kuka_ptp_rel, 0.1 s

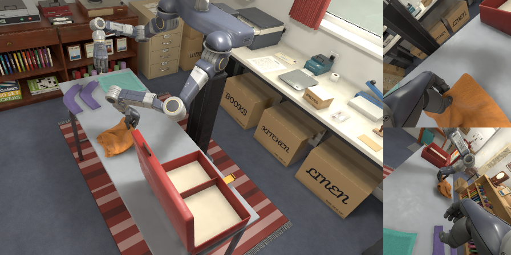R joints 80 54 -69 93 88 -94 -65, 409 -319 229, 0 0 -100, 31 95 0, 34, tips 15 23 124, 21 71 125, 4 72 125, -12 72 122, -27 74 110. L joints 11 57 -81 62 76 -98 -129, 435 51 89, 21 0 -98, 98 0 21, 0, tips 16 -42 123, 21 -57 126, 4 -57 125, -12 -52 122, -28 -54 109. Torso joints 647. Base. Camera 880 1024 1120, -49 -54 -68, -81 57 13

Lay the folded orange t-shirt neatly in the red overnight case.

R: GRIP(33.9)
L: PTP_REL {A1 -0.05, A2 1.03, A3 0.75, A4 0.58, A5 0.28, A6 -0.98, A7 0.53}
L: GRIP(0.0)
